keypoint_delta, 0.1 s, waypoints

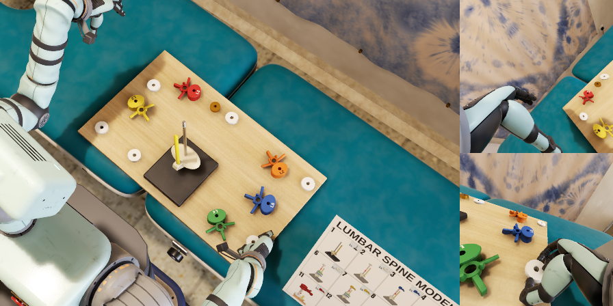R 128 1589 415, -24 90 36, 83 0 56, 21, tips 14 15 91, 14 61 91, 5 37 59. L -229 1251 833, 0 100 0, -62 0 -78, 81, tips 13 10 103, 18 -89 104, 3 -89 105. Camera 2339, 4 92 38, 100 -4 0

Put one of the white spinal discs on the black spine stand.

R496423522495500489481500493t499500500i500498499m500500501 L500500500499501500499501500
